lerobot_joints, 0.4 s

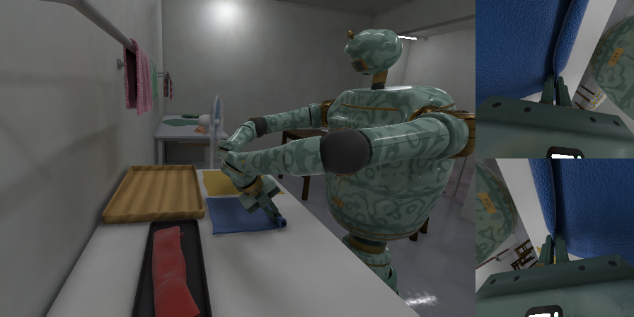R joints 84 22 -92 82 155 -124 14, 399 -96 26, -63 2 -78, 78 1 -63, 6. L joints 95 14 -108 75 160 -110 3, 407 60 26, -63 -1 -78, -78 -1 63, 6. Torso joints 297. Base. Camera 693 702 386, -23 -94 -26, -97 22 6
{"right_j1.pos": 84.3, "right_j2.pos": 22.1, "right_j3.pos": -91.7, "right_j4.pos": 81.6, "right_j5.pos": 155.0, "right_j6.pos": -123.9, "right_j7.pos": 14.1, "right_grip.pos": 5, "left_j1.pos": 94.6, "left_j2.pos": 13.8, "left_j3.pos": -108.1, "left_j4.pos": 75.2, "left_j5.pos": 160.4, "left_j6.pos": -110.1, "left_j7.pos": 2.5, "left_grip.pos": 5, "t1.pos": 297.3, "forward.pos": 0.0, "left.pos": 0.0, "turn_left.pos": 0.0}

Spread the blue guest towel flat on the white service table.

{"right_j1.pos": 84.3, "right_j2.pos": 22.1, "right_j3.pos": -91.8, "right_j4.pos": 81.4, "right_j5.pos": 155.3, "right_j6.pos": -124.1, "right_j7.pos": 14.1, "right_grip.pos": 19, "left_j1.pos": 94.7, "left_j2.pos": 13.7, "left_j3.pos": -108.1, "left_j4.pos": 75.0, "left_j5.pos": 160.6, "left_j6.pos": -110.3, "left_j7.pos": 2.5, "left_grip.pos": 19, "t1.pos": 297.3, "forward.pos": 0.0, "left.pos": -0.1, "turn_left.pos": 0.0}
